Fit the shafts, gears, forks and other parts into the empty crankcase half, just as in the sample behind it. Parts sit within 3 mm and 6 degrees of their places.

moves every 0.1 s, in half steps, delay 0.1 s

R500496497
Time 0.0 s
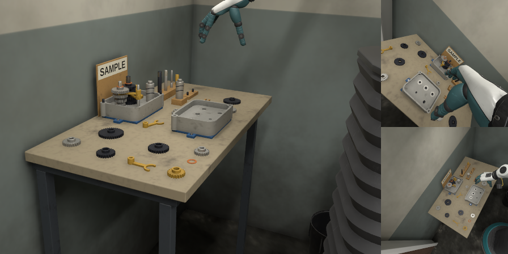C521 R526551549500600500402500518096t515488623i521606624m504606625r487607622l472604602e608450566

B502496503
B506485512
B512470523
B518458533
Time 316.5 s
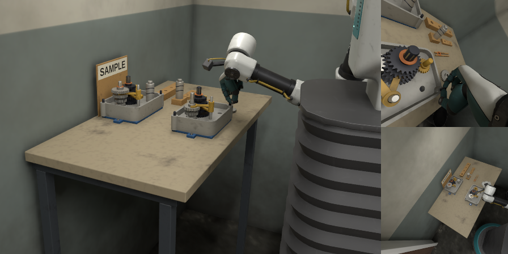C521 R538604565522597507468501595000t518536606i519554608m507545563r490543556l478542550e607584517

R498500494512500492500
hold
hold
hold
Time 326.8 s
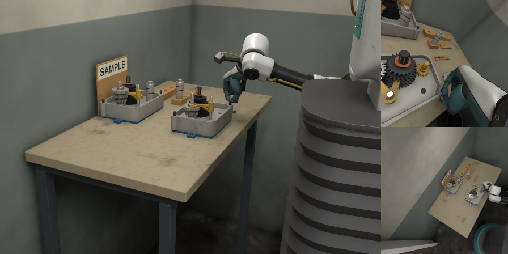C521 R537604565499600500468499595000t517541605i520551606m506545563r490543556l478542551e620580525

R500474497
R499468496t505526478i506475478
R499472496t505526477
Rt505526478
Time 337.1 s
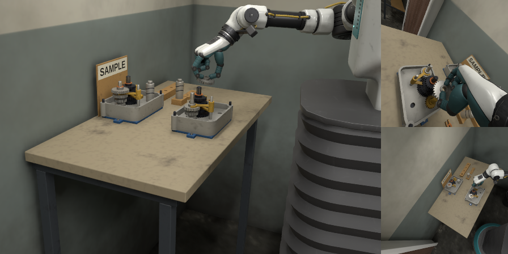C521 R512582557487599494407486467008t519530607i518562609m506545563r490543556l478541551e618546562

R443482433501522510500
R458508449499518508500
R475528469500510506500
R491522484
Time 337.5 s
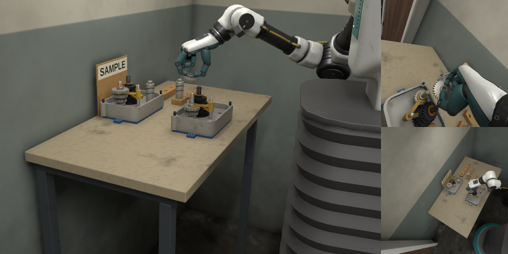C521 R501581545480598496404479480008t519530607i518561609m506545563r490543556l478541551e608569544

hold
hold
hold
hold
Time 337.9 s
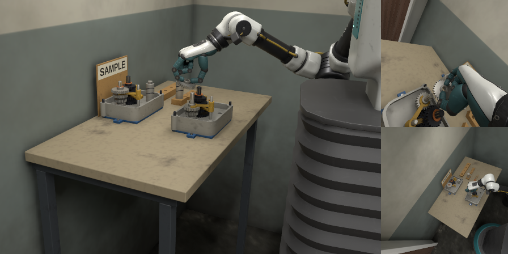C521 R501583544479598496404479481008t519530607i518561609m506545563r490543556l478541551e607570542

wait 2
R512504489501504499500
R522510480500506497500
R527514476500506497500
R522512480500504497500
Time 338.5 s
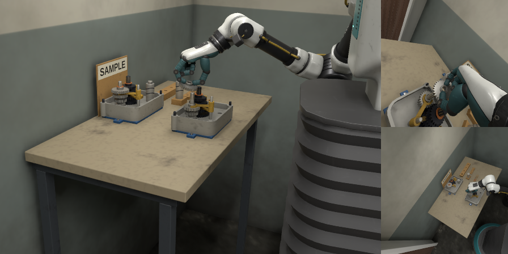C521 R504585542480598497403480483008t519530607i518561609m506545563r490543556l478541551e611571540

R512510487
R503506495
R497502500
R496502501499500499500
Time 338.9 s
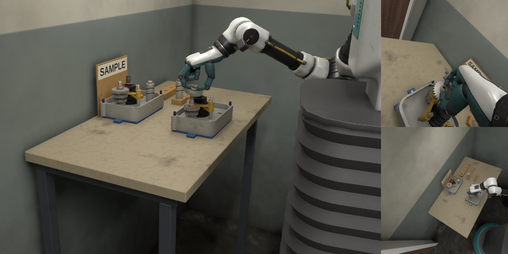C521 R506588540481598497403481485008t519530607i518561609m506545563r490543556l478541551e612573539

R496502501492502488500
R496502501484502476500
R493500501479500470500
R494500500479500470500
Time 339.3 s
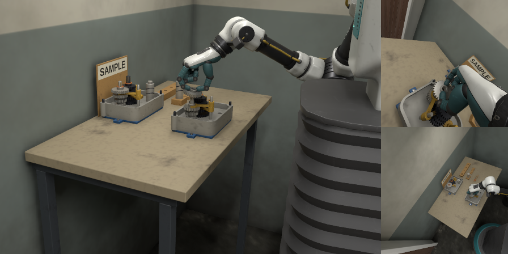C521 R506589541492599490401491487008t519530607i518561609m506545563r490543556l478541551e605572539

R497498500487500482500
hold
hold
R503494497500500500500
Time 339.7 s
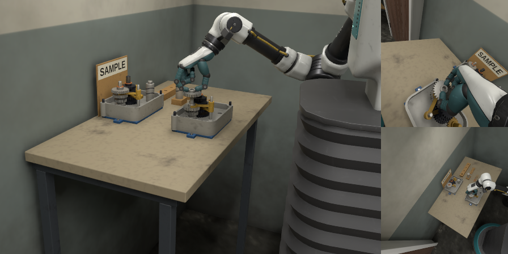C521 R505590541503598482401501487008t519530607i518561609m506545563r490543556l478541551e600572540

R500496497
hold
hold
hold
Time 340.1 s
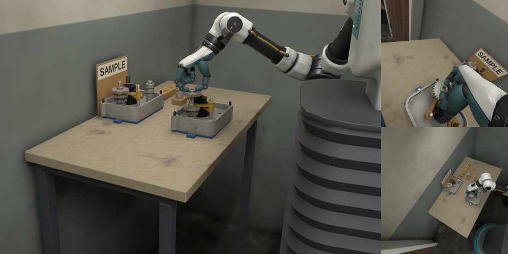C521 R505590541503598482401501487008t519530607i518561609m506545563r490543556l478541551e600572540

R501518499t500520489r500501500
R501536499499500499500
R501536499
R500522500
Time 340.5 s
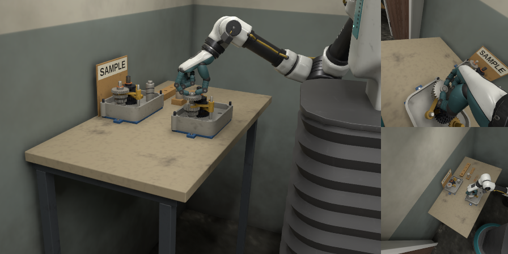C521 R505595541504598481401501487008t517530607i518562609m506545563r490543556l478541551e601573537

hold
hold
hold
hold
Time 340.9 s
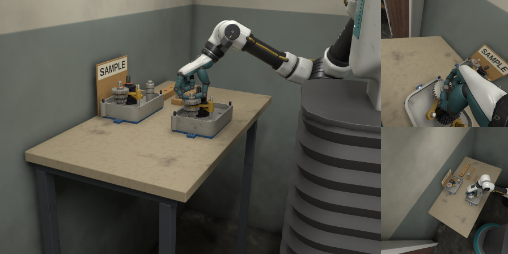C521 R505595541503598481401501487008t518531607i518562609m506545563r490543556l478541551e601573537

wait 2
R501504499
R501500499
R501498499500502500500
R501496499500506500500
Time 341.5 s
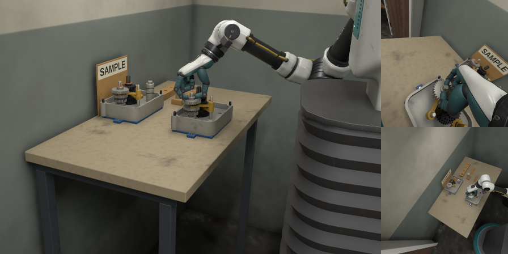C521 R505595541504598481401501487008t518531607i518562609m506545563r490543556l478541551e601574537

R501494499500510500500
R503496497500512500500t501519490i504479485
R503500497500508500500
R501502499
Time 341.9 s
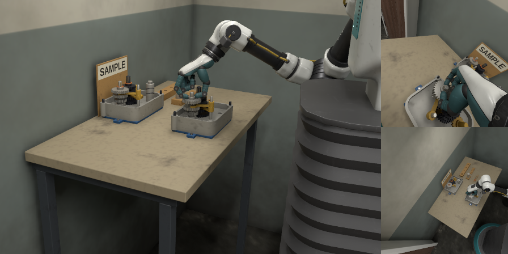C521 R505595541502598481400501494008t517531607i519562609m506545563r490543556l478541551e602574536

R501504499
R500506497
R500508497
R501508499
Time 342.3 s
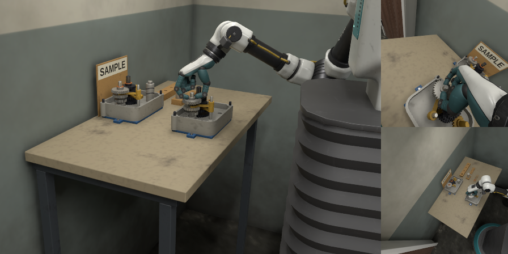C521 R505595541502598481400501494008t517531607i519562609m506545563r490543556l478541551e602574536

hold
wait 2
R501504499
R501498499
R501494499
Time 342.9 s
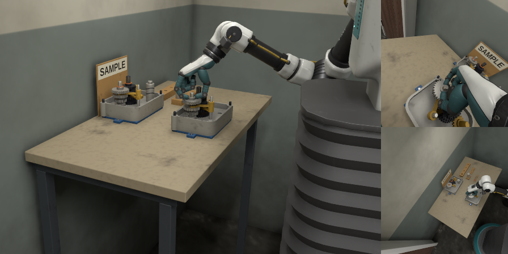C521 R505595541502598481400501494008t517531607i519562609m506545563r490543556l478541551e602574536

R500490497
R500490497
hold
hold
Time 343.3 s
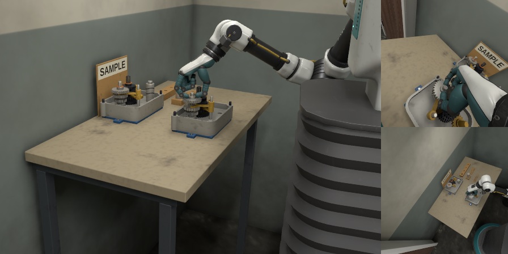C521 R505595541502598481400501494008t517531607i519562609m506545563r490543556l478541551e602574537

Rt502519490i503479485
hold
hold
hold
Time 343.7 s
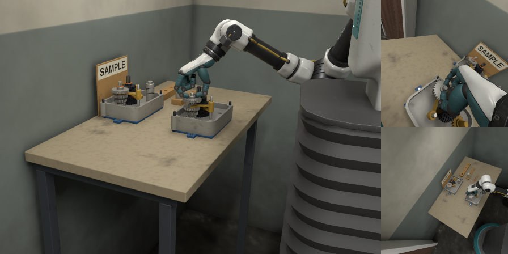C521 R505594541502598481400501494008t517531607i519562609m506545563r490543556l478541551e602574537

R502494496501504501500
R502494493501506504500
hold
R502498496500502503500
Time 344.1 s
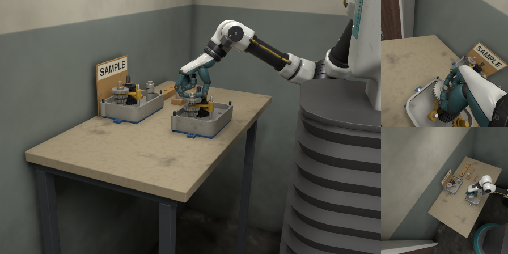C521 R506594540500598481400499497008t517530607i519562609m506545563r490543556l478541551e603575536

R500500497
R500502497
R500504497
R501504499
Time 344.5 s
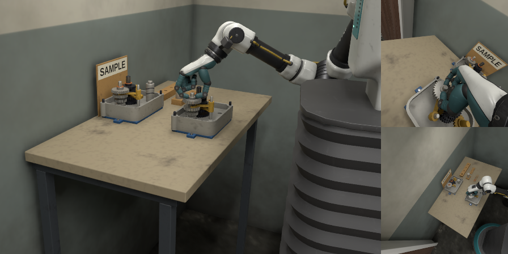C521 R505595540499598481400499497008t517530607i519562609m506545563r490543556l478541551e604575536

R500504500
R500502500
R500500500t503519490
R501500499
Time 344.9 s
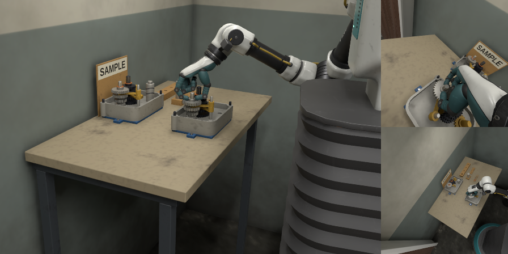C521 R505597541499598481400499497008t517530607i519562609m506545563r490543556l478541551e604575535

hold
hold
hold
Rt501510496i501488494
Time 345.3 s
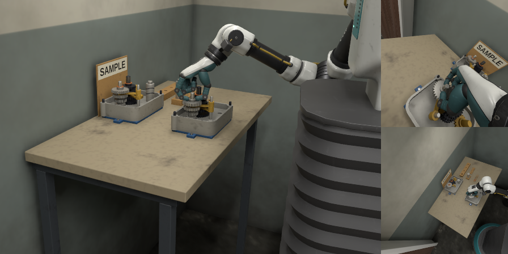C521 R506597541499598481400499497008t518530607i519562609m506545563r490543556l478541551e604575535

Rt499500500i500499500
Rt500498500i500502500
Rt500495501i501504500
Rt500496500
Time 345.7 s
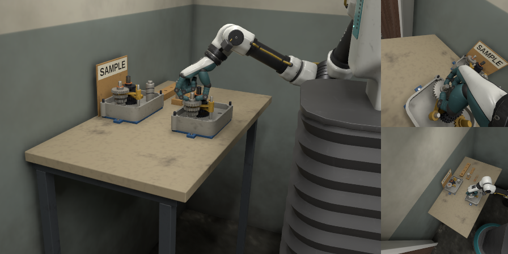C521 R506597541499598481400499497011t518528607i518564609m506545563r490543556l478541551e604575535

hold
Rt500500499i500502499m500500501
R500482497t499496499i499507499m500499505r500500503l501498502
R500454497t499497499i498506499m500500506r500498506l500498505
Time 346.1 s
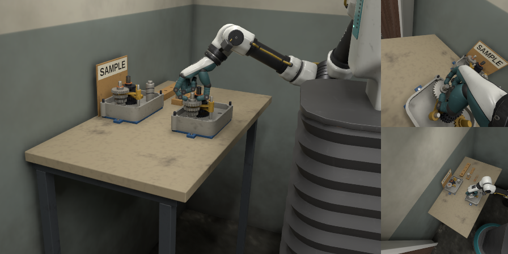C521 R506597541499598481400499497015t518526607i519566609m506545564r490543556l478541551e604575535

R501432507501502499500m500500506r500499504l501498505
R503424524504504499500m500500506r500498506l500499503
R505448549504506499500m500499505r500498503l500500502
R511492573507508499500i500499500r500498503l500500502
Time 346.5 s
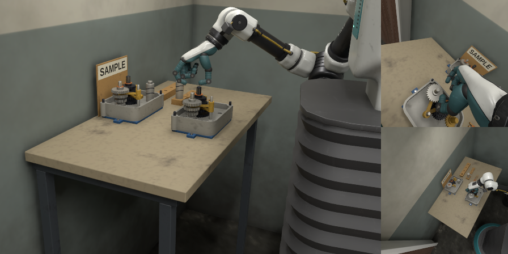C521 R506583546499599483400499500020t517523606i517572608m506544572r490541564l478539556e604567545

R512528589509512498500r500500502
R513542593510512499500m500500501r500500502l501500502
R511544591510512499500
R511542591510512499500l500500502
